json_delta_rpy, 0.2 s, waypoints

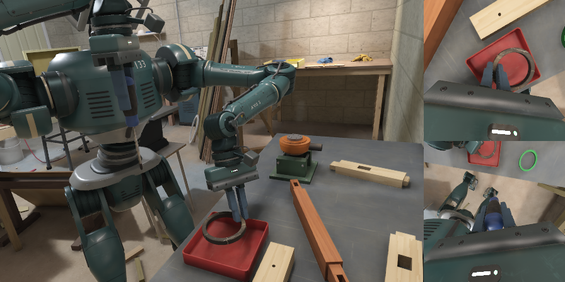R 312 -60 1128, 0 0 -100, 72 -69 0, 28. L 433 101 844, 30 -7 -95, -29 -96 -2, 10. Base. Camera 837 -253 1227, -76 55 -34, 61 78 -10

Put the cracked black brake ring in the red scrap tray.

{"right": {"position": {"x": -0.1, "y": 0.0, "z": 0.2}, "grip": 0.00}, "left": {"position": {"x": -0.5, "y": 4.0, "z": -17.0}, "grip": 0.06}, "base": {"forward": -0.1, "left": 0.1, "turn_left": 0.0}}
